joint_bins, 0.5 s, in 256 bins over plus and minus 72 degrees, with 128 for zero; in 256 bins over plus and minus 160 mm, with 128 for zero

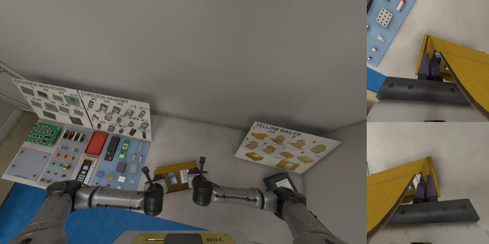R joints 12 31 -82 124 -10 -89 80, 232 -66 168, 45 5 -89, 6 -100 -2, 2. L joints 19 38 -96 128 -10 -97 109, 199 132 168, 44 10 -89, 27 -96 2, 2. Torso joints 598. Base. Head 0 69. Camera 216 0 921, 36 0 -93, 0 -100 0

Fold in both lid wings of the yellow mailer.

119 131 116 117 80 143 144 1 120 121 112 112 84 122 137 0 128 128 128 128 128 128
